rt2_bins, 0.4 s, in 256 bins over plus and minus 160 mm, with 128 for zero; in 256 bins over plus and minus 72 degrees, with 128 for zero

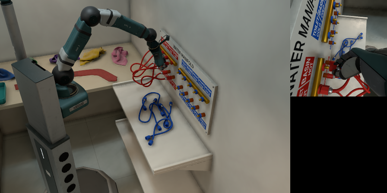R 631 -209 1119, 74 21 -64, -49 -48 -73, 14, tips 17 37 124, 25 66 129, 6 65 126. Base. Camera -600 -1247 2046, 58 56 -59, 70 -72 0

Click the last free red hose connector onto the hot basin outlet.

0 140 123 128 130 130 125 255 128 128 128 128 128 128 128 128 128 128 128 128
